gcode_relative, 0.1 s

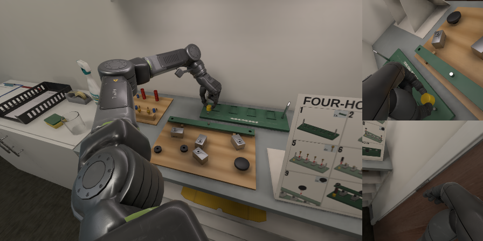R 347 -362 312, 0 0 -100, 100 0 0, 96, tips 15 -12 123, 21 106 124, 4 106 125, -13 107 122, -28 104 102. L 420 536 75, 0 -1 -100, -46 89 -1, 7, tips 15 -31 124, 15 -61 125, 7 -45 62, -10 -43 56, -22 -42 51. Base. Head 62 39. Camera 70 77 496, 31 69 -66, 88 -47 -7

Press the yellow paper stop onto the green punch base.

T1 G91 G1 X0.6 Y0.2 Z-0.1
T2 G91 G1 X1.3 Y2.8 Z-6.5 A0.0 B0.0 C0.0 S0.0
